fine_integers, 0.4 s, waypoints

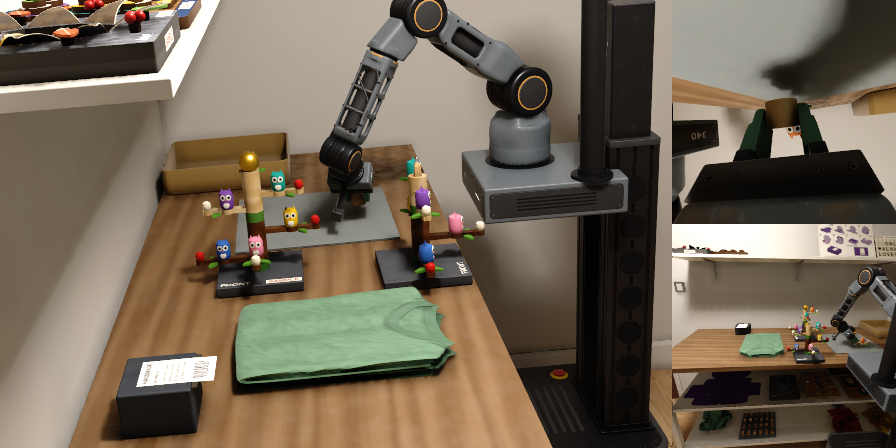R 441 21 882, -19 -70 -69, 97 -26 0, 34. Base. Camera 524 2159 1594, -1 -94 -34, -100 4 -8
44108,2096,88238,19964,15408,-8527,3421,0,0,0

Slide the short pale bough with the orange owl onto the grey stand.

42392,8149,96522,17978,19247,-5781,2561,-2,0,-2
